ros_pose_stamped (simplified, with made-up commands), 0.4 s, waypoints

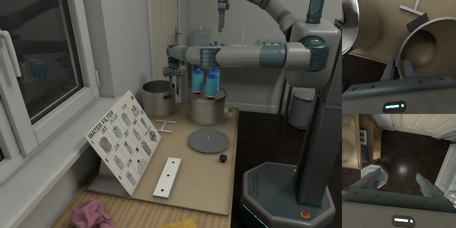R 525 -470 405, 0 0 -100, 0 -100 0, 128. L 743 7 110, 0 0 -100, 91 42 0, 28. Base. Camera 363 1464 790, 24 -84 -48, -97 -25 -3
right_pose: {position: {x: 0.5254, y: -0.4703, z: 0.4045}, orientation: {x: -1.000, y: 0.000, z: 0.001, w: 0.001}}
right_gripper: {position: 0.1280}
left_pose: {position: {x: 0.7429, y: 0.0073, z: 0.1105}, orientation: {x: 0.537, y: 0.844, z: 0.000, w: 0.001}}
left_gripper: {position: 0.0279}
base: {forward: 0.0000, left: 0.0000, turn_left: 0.000}

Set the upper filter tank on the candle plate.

right_pose: {position: {x: 0.5254, y: -0.4713, z: 0.4044}, orientation: {x: -1.000, y: 0.000, z: 0.001, w: 0.000}}
left_pose: {position: {x: 0.7429, y: 0.0075, z: 0.1104}, orientation: {x: 0.539, y: 0.842, z: 0.000, w: 0.001}}
left_gripper: {position: 0.0064}
base: {forward: 0.0000, left: 0.0002, turn_left: 0.000}
